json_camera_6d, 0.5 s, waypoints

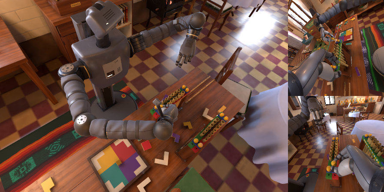R 93 57 773, -34 -10 93, 90 -34 29, 6, tips 15 30 125, 15 60 126, 6 44 67, -10 41 60, -21 41 54. L 201 -192 859, -8 55 83, 34 -77 54, 25, tips 15 -27 124, 24 -67 125, 6 -67 126, -10 -40 66, -22 -38 59. Base. Camera 1730, 8 -53 -84
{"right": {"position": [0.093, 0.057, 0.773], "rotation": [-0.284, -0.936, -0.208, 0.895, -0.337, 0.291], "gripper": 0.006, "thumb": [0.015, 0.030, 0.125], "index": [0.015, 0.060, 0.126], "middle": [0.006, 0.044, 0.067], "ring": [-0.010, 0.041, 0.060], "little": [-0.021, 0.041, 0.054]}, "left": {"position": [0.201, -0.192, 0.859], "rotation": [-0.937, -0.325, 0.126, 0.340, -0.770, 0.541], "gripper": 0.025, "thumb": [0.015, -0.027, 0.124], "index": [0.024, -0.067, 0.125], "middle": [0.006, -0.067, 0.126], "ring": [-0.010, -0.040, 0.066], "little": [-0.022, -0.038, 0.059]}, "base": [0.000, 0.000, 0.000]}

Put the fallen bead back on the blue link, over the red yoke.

{"right": {"position": [0.091, 0.069, 0.792], "rotation": [-0.257, -0.854, -0.453, 0.846, -0.425, 0.322], "gripper": 0.000, "thumb": [0.016, 0.036, 0.123], "index": [0.016, 0.055, 0.124], "middle": [0.006, 0.043, 0.067], "ring": [-0.010, 0.041, 0.060], "little": [-0.021, 0.041, 0.054]}, "left": {"position": [0.201, -0.192, 0.859], "rotation": [-0.937, -0.325, 0.130, 0.343, -0.777, 0.529], "gripper": 0.025, "thumb": [0.015, -0.027, 0.124], "index": [0.023, -0.067, 0.126], "middle": [0.006, -0.068, 0.126], "ring": [-0.010, -0.042, 0.064], "little": [-0.021, -0.039, 0.059]}, "base": [0.000, 0.000, 0.000]}
